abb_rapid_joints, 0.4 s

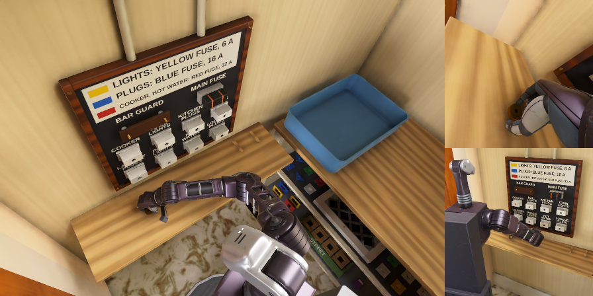R joints 39 32 -60 95 34 -56 24, 515 -53 815, 0 0 -100, 86 52 0, 20, tips 13 16 104, 13 60 105, 5 37 63, -9 34 55, -18 33 50. Torso joints 700. Base. Camera 95 136 1906, 31 -46 -83, -76 -65 8
MoveAbsJ [39.5,31.7,-60.1,94.7,34.4,-56.5,24.2], vmax, fine, tool0;
g_MoveTo 20.2;
Set_thumb [12.9,15.7,104.4];
Set_index [12.8,60.2,105.0];
Set_middle [5.0,36.8,62.7];
Set_ring [-8.6,34.3,55.2];
Set_little [-18.1,32.7,50.2];
Set_torso [699.8];
Set_base [0.0,0.0,0.0];

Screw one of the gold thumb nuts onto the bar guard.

g_MoveTo 10.1;
Set_thumb [13.0,25.3,103.1];
Set_index [13.3,50.9,103.8];
Set_middle [5.0,36.8,61.8];
Set_ring [-8.7,34.3,54.7];
Set_little [-17.9,32.8,50.3];
Set_base [0.1,0.0,0.0];
